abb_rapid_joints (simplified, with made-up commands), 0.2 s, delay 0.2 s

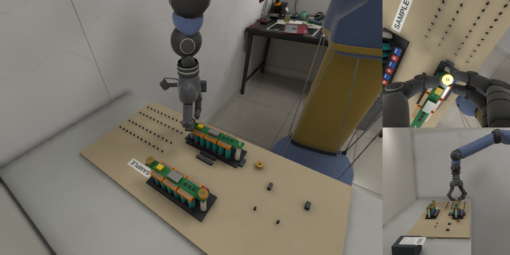R joints 115 62 -131 98 -70 9 -75, 718 -559 104, -1 0 -100, -95 -32 1, 24, tips 0 -24 159, 15 22 160, -15 22 160. Torso joints 702. Base. Camera 1147 -312 529, -64 -37 -67, -46 88 -5
MoveAbsJ [114.9,61.5,-131.4,98.3,-69.8,8.7,-74.9], v10, fine, tool0;
g_MoveTo 24.1;
Set_thumb [0.0,-24.3,158.8];
Set_index [15.2,22.3,160.4];
Set_middle [-15.2,22.3,160.2];
Set_torso [702.4];
Set_base [0.0,0.0,0.0];

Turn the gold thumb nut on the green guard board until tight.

MoveAbsJ [118.1,60.3,-136.5,99.2,-66.8,9.6,-119.0], v150, fine, tool0;
g_MoveTo 24.4;
Set_index [15.2,22.4,160.3];
Set_middle [-15.2,22.2,160.3];
